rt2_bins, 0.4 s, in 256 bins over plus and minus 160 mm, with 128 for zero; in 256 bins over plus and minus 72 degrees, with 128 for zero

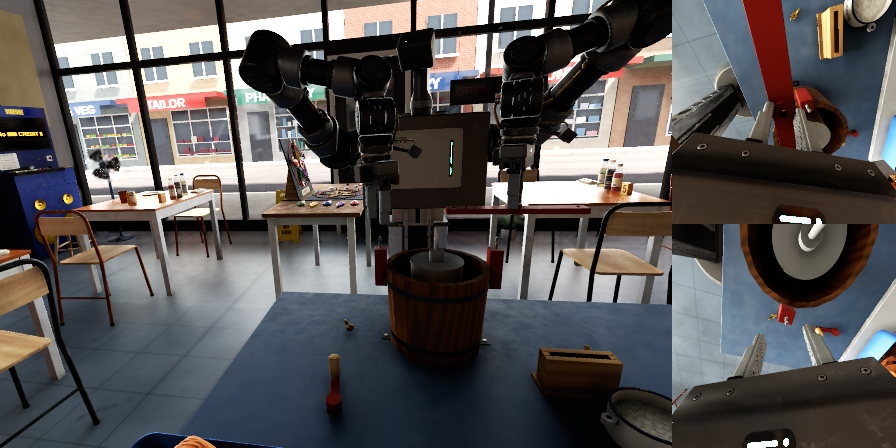R 420 -119 301, 0 1 -100, 88 48 0, 52. L 385 170 320, 2 1 -100, 89 -46 2, 29. Base. Camera 1150 -84 482, -95 -17 -26, -16 99 -5

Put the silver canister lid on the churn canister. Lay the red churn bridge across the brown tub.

0 124 50 102 127 128 70 134 127 42 128 128 126 133 254 128 128 128
